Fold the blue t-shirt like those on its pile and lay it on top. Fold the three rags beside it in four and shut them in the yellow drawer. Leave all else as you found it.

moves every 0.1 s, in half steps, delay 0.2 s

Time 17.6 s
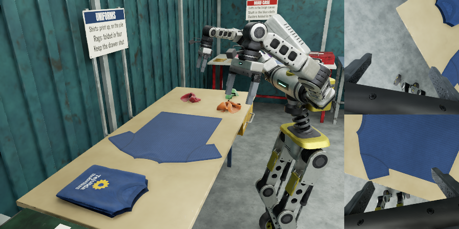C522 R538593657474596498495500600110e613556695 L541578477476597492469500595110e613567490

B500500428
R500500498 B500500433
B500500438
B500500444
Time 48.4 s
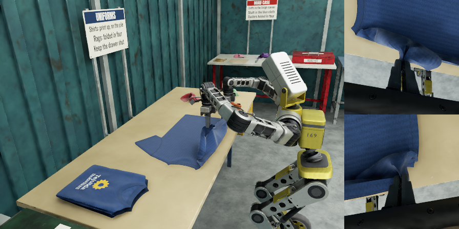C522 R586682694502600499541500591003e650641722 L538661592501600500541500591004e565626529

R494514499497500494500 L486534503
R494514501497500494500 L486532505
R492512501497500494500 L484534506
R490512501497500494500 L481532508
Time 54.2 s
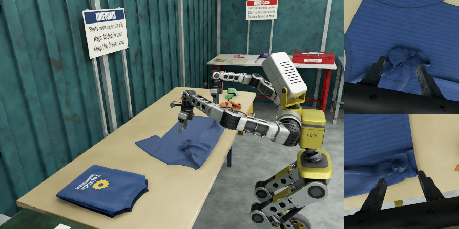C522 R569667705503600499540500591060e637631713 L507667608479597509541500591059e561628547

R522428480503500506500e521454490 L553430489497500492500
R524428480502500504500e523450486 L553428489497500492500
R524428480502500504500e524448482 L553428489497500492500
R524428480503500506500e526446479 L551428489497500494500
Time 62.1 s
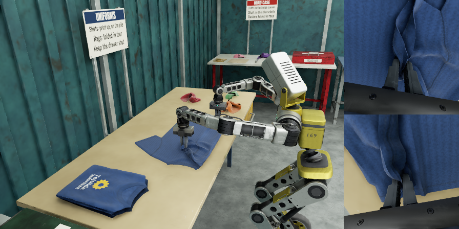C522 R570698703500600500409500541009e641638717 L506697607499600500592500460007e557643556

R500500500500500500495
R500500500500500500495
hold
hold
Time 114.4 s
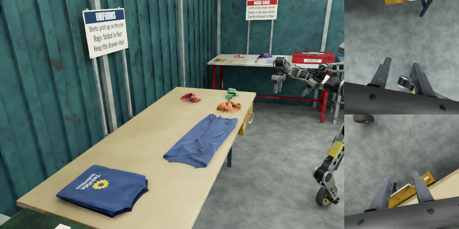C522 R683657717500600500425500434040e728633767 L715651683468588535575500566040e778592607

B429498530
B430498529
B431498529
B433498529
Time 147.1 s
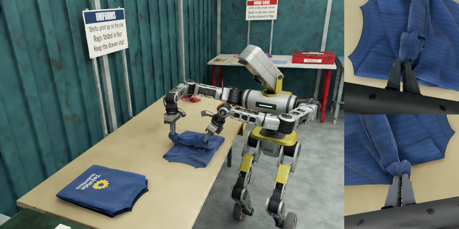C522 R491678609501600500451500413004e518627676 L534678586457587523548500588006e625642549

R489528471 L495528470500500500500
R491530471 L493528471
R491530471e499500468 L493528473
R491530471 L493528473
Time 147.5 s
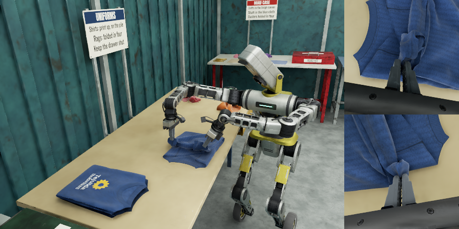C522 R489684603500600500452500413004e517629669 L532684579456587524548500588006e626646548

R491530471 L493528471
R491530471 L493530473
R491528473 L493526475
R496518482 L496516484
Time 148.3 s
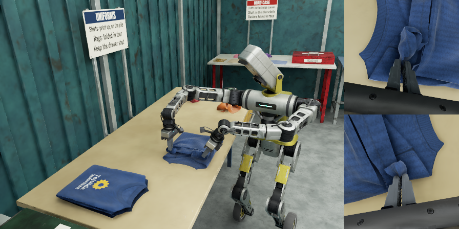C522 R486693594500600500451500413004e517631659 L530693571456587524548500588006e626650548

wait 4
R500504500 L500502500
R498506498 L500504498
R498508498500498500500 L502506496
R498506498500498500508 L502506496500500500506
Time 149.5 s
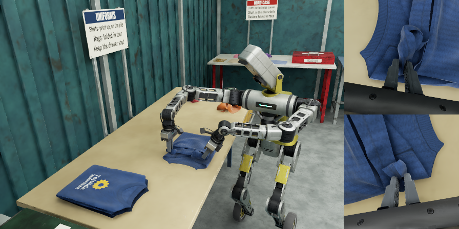C522 R485695593500600500452500412023e517631658 L530694570456587524548500588023e626651548

R498502496502500498500 L500500496502500498500
R498502498506498495510 L500502498504500496509
R500502498508498495500 L500504498505498493500
R500502498508498497509 L502502498505498493510
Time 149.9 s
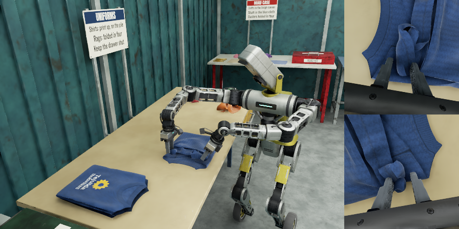C522 R485695593501600501452502412043e517632655 L530694569457587525548499588042e625651549

R498504498506498497500 L502502498506498495500
R498504498508498497510 L500502496506498495509
R498504498508498495500 L500502498506498495500
R500502498506496495500 L502502498504498496500
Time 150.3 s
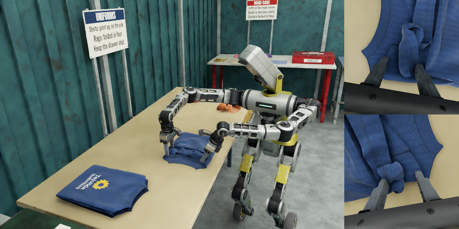C522 R485695592504600507454508412062e518632651 L530694569460587528547493588061e624651550

R500500498504498498500 L500502498502498496500
hold
hold
hold
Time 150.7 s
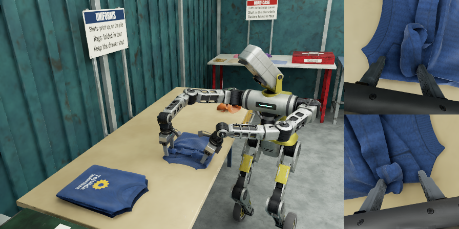C522 R485696592506599511456512411062e518633647 L530695568463588529545490589061e623651552

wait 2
R500502500
R500506502 L500504502
R500510502 L498508502
R500510502 L496508502
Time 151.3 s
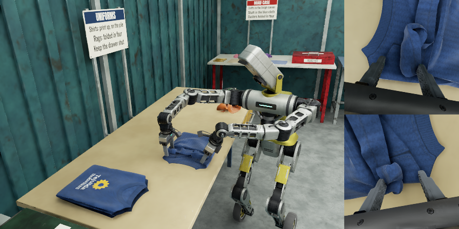C522 R485696592506599511456512411062e518633648 L530695568463588529545490589061e623651552

R500510500 L496508502
R500510500 L496508502
R500510500 L496508502
L496508502
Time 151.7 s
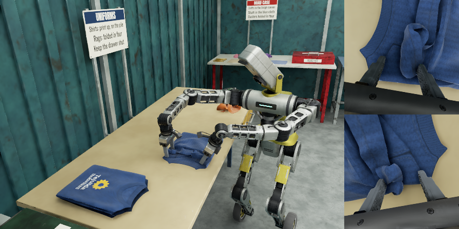C522 R485698592506599511455512411062e518634648 L530697569463588529545490589061e622652553

L496510502
R500508502 L494510503
L494508505
R498510500 L496510504
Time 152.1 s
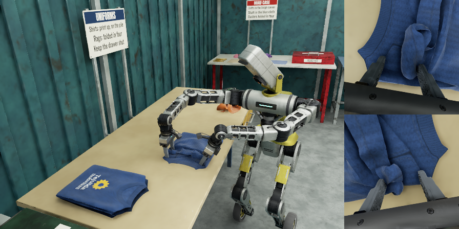C522 R485698592506599511456512411062e518634648 L529698569463588529545490589061e621653553

hold
hold
R500510502 L498510500
hold
R498510500 L498512502
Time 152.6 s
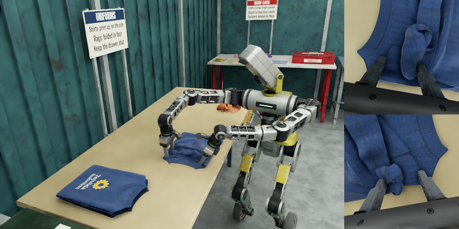C522 R485698592506599511456512411062e518634647 L529698570462588529545490589061e621653554

hold
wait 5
R498512502504500500500 L498512502502500498500
R498514502508500497500 L498512502504500498500
hold
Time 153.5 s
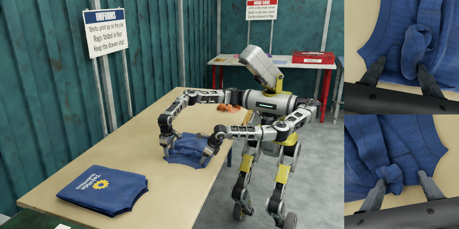C522 R485698592506599511456513411062e518635647 L528698570462588529545490589061e621653554

hold
hold
R500510500502500500495 L500512502502500498496
R500512502
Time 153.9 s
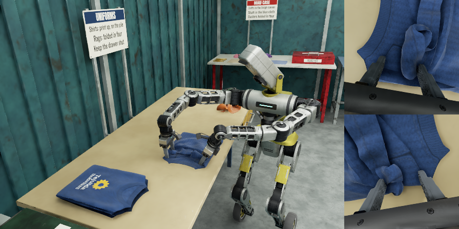C522 R485699592508599514456516412062e519635645 L528698570462588530545489589061e621653554

R500512504502500498496 L500512504502500498496
L503512506
R500512504502500500496 L503512506504500498496
R501512506502500500500 L503514506
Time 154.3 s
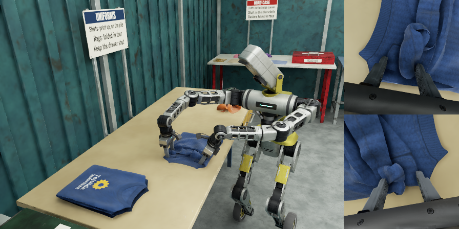C522 R485699593509598516456518412054e519635644 L528698570462587530545489589053e621653554

R500510504502500498495 L503514506504500496495
R501510506504500498500
R500512504504500500496 L503514506504500496496
R500512504504500500500 L503512508
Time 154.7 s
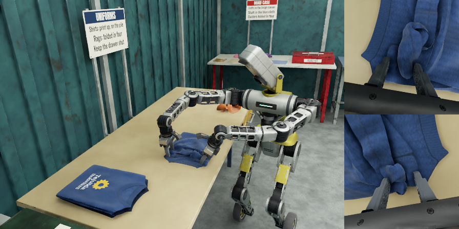C522 R486698594510598518456520413045e519635644 L529698571462587532545487589045e621654554

R500512504504500498495 L503512506504500496496
R501510506504500498500 L503514506506500495500
R501510506506500497495 L503514506506500495495
R503510506506500497500 L505512508
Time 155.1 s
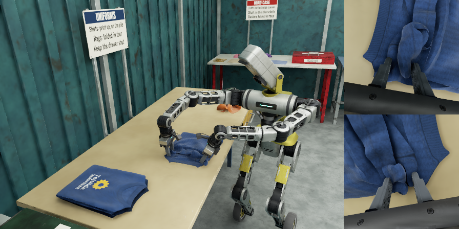C522 R486698594511597521456523413038e519636643 L529698572463587533544485588038e621654554

R500512504506500497496 L505512506504502496496
R501512506506500497500 L503514506506502495500
R503512506508500495495 L503514506505500493496
R501510506510500495500 L503514508505500493500
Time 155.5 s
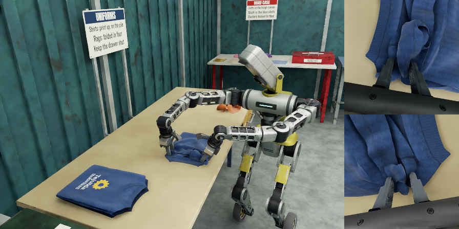C522 R487698595513596524456527414030e520636641 L530698573465586536545482588030e621654555

R501510506508500495494 L503512508508500495495
R503510506506500497500 L505512508508500495500
R503510506502500500495 L505514506507500493495
R501510506 L503514508507502493500
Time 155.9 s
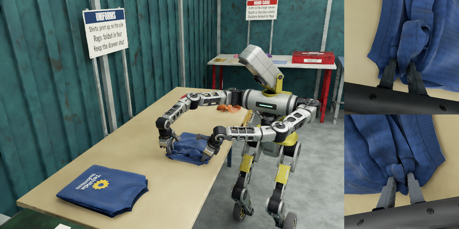C522 R487698596515594529457533416022e521637637 L530698574466585539544477587022e620655555

R501510506500500500490 L503512508507502493493
R501510506502500500490
R500512504 L503512506502500496493
R500510504 L503514506500500498494
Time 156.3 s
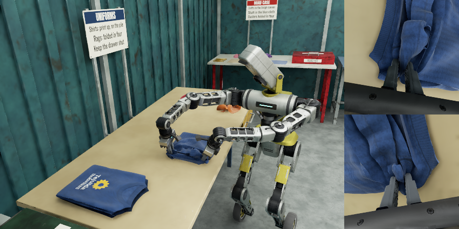C522 R487698597515594530457533416014e520637639 L530698575469584544544472586013e619655557

hold
R500512502500500500490
hold
R498512500500500500496
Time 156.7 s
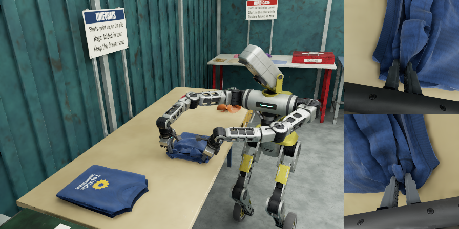C522 R488698597515594530457534416011e520637639 L530698576468584544543472586010e620655557

R498510500500500498494 L502514502500500496495
R500512500500500498494
R500512502500500500494
R498510502500500500494 L500516500
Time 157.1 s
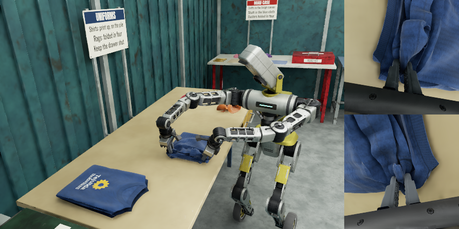C522 R488697597516594530458534416011e520637639 L531698576469584544543472586009e619655557

R498510500502500500494
hold
hold
hold
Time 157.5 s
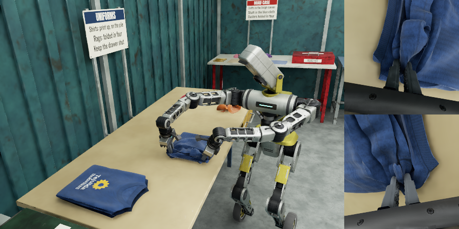C522 R488697597516594530458534416011e520637639 L530698576469584544543471585009e619655557

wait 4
R500500502496500502500 L502502502498500498500
R501488506494500503500 L504488504496500498500
R499480506494500503500 L504476504496500498500
R501474506494500503500 L504468504496502500500
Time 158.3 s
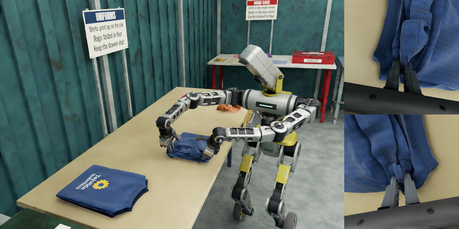C522 R488696597515595529457532415011e520635642 L531698576469585543543472586009e620654556

R503468510494500505500 L505464510496500500500
R506462516494500505500 L507462513496500502500
R508460517492500503500 L510460515494500503500
R508460515492500503500 L510460515
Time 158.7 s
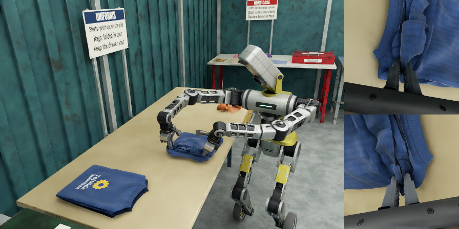C522 R488690599512596524457527414010e518631649 L532691578469586540544475587009e621651554

R506460516494500503500 L508460515496500502500
R506460516494500503500e501478534 L508460515496500502500
R506460518492500503500 L510460515494500503500
R508462515492500503500 L509462513e503474494
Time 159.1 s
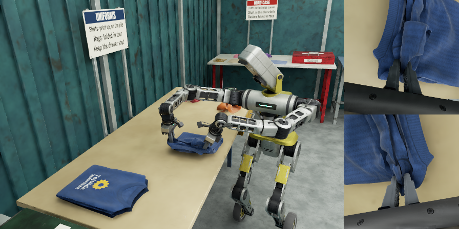C522 R489681603510598519456521413010e517627657 L533682581467587537544479587009e622647552

R505478510 L505478508498500500500e504482498
Le502494500
hold
L500500500
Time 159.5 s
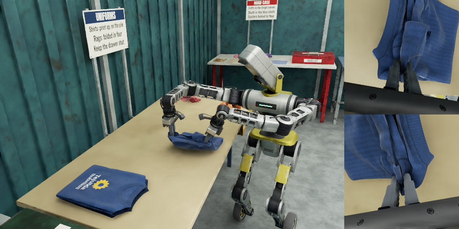C522 R491675606508599515456517412010e518625662 L535675583466587535544482588009e623643551

R500498500 L500498500498500500500
hold
hold
hold
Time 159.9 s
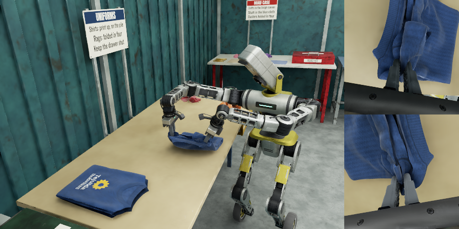C522 R491675605508599515456517412010e518625662 L535675583466587535544483588009e623643551

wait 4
R505482510498502502500 L507482511498500502500
R512464521494502505500 L512462523494500505500
R515454527492500505500 L515452527492500505500
R513456527492500505500 L515456527492500503500
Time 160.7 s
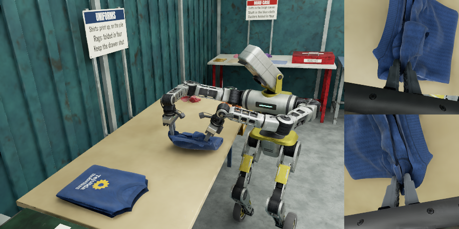C522 R492671607506599513455515412010e518624666 L536672585464587533545485588009e623641550

R513456525494500503500 L513458525492500503500
R515454525494500503500 L513456525492500505500
R515456525492500505500 L513454527492500505500
R515458525492500505500 L513456525492500505500e504464504
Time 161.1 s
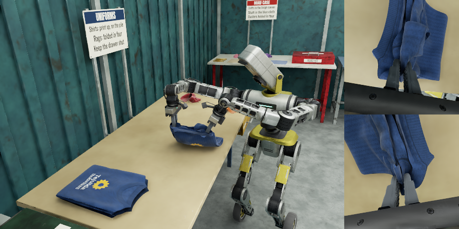C522 R495662613504600508455509411010e519623674 L539662591462588528545491589009e624635550

R513462527490500505500 L513462527490500505500
R513468527488500505500 L515468525486500505500
R513472527486500505500 L515472527487500507500
R511472525486502505500 L513472527487500507500
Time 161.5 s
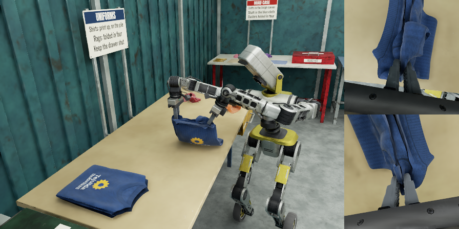C522 R498654619499600501455501411010e520624682 L542654597458588521545500589009e624628552

R511470525487500507500 L513472525487500507500
R513470525487500507500 L513472525486500505500
R513472527487500507500 L515470527486500505500
R511474525486500505500 L513472525487500507500
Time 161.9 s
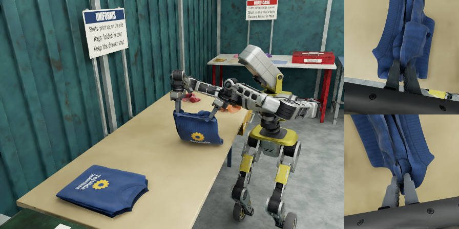C522 R501647624494599491455489411010e522626690 L545648602454588512545511589009e625622554

R508484515 L508484515
R502494504 L502494504
R500500498500500502500
L500500500498502500500
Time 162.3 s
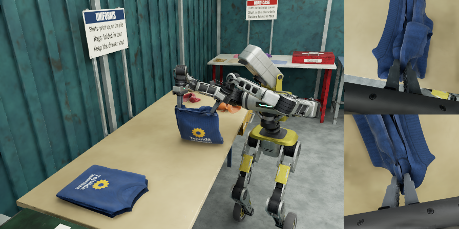C522 R502644628492599485455483412010e523628694 L546644606451587507544518588009e625619556

hold
hold
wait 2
R498494500498500500500e502492504 L500494500
R498484500e502480504 L500484500e502482500
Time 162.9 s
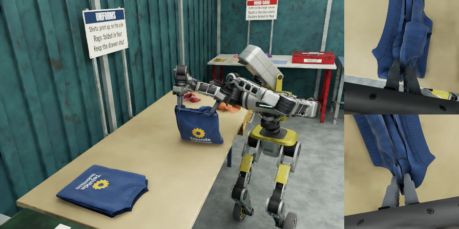C522 R502644628491599485455483412010e523628694 L546644606451587507545518587009e625618556

R500472500e502468502 L502472500e502468500
R502460500e500462500 L502460498e502460500
R502450500e500456496 L500450498e500454502
R500448500e500454496 L500448500e500454504
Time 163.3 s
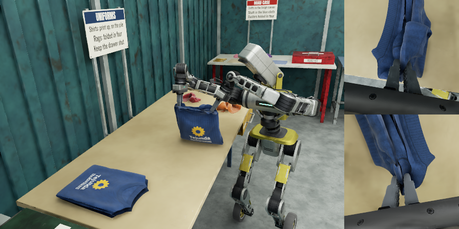C522 R502639628491598485455482412010e523622695 L546639606451587507545518587009e625613556

R500456500e500458498 L500456502e500460502
R500464500e500464500 L500464500e500464500
R500468500e500466500 L500468498e500464498
R500464500e500462500 L500464500e500462498
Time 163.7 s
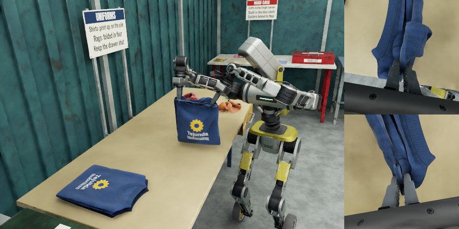C522 R502629628491598485455482412010e523613694 L546629606451587507545518587009e625603556

R500456500e500456500 L500456500e500458500
R500456500e500456498 L500456500e500456500
R500456500e500458498 L500456500e500456500
R500458500e500458500 L500458500e500456500
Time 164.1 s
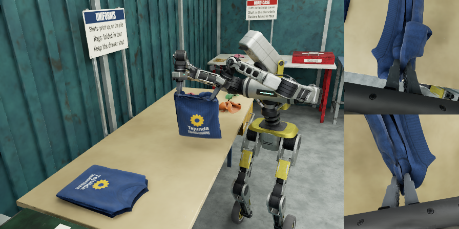C522 R502620628491598485455482412010e523604694 L546621606451587507545518587009e625595556

R500458500e500456500 L500458500e500456500
R500458500e500456500 L502458500e500456500
R500462500e500458502 L502462500e502460498
R500470500e500464504 L500472500e500464496
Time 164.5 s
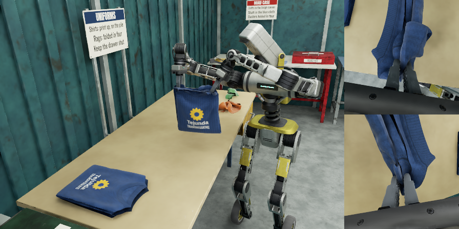C522 R502611627491598485455482412010e523595694 L546611606451587507545518587009e625585556

R500484500 L500484500
hold
hold
hold
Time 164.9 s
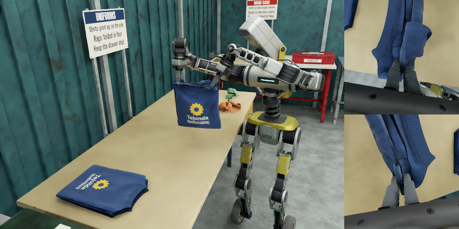C522 R502606627491598485456482412010e523591695 L546607606451587507545518587009e625581556

L500498500
hold
hold
hold
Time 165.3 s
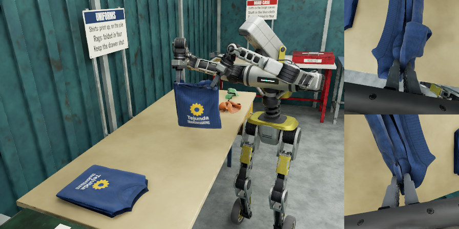C522 R502606627491598485455482412010e523591695 L546606606451587507545518587009e625581556

hold
hold
hold
hold
